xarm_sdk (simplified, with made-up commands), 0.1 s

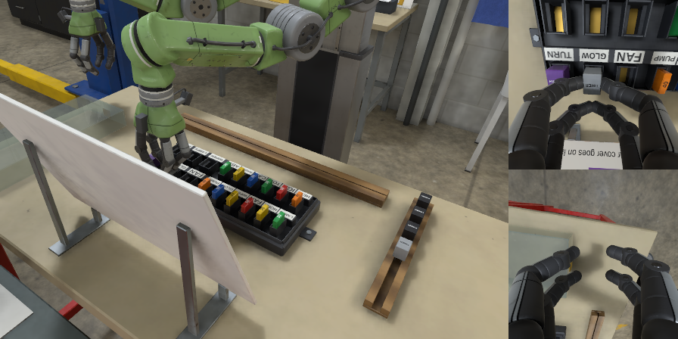R 413 -450 117, 0 0 -100, -99 -17 0, 32, tips 18 -24 146, 18 24 146, -18 24 146, -18 -24 146. L 607 -23 70, 1 -3 -100, 0 100 -3, 14, tips 18 13 144, 18 -17 145, -18 -5 145, -18 3 145. Base. Camera 1042 455 530, -69 -42 -59, -54 84 4
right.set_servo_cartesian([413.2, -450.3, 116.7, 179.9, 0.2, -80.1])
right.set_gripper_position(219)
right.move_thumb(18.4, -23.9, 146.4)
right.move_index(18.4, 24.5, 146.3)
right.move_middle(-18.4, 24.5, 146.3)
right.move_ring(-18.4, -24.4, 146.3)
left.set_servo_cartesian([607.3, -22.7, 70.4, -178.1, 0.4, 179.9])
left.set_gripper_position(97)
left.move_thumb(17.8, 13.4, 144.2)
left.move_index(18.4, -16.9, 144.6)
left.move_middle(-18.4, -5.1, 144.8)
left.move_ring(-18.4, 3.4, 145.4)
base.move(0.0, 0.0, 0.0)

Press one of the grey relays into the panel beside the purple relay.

right.set_servo_cartesian([413.9, -450.5, 116.5, 179.8, 0.1, -80.1])
right.set_gripper_position(220)
right.move_thumb(18.4, -24.1, 146.4)
right.move_index(18.4, 24.8, 146.4)
right.move_middle(-18.4, 24.8, 146.4)
right.move_ring(-18.4, -24.7, 146.4)
left.set_servo_cartesian([604.7, -21.7, 49.4, -178.3, 0.2, 180.0])
left.set_gripper_position(0)
left.move_thumb(18.0, -23.3, 119.5)
left.move_index(19.4, 34.2, 103.9)
left.move_middle(-18.4, 42.1, 97.8)
left.move_ring(-18.4, -45.0, 95.0)
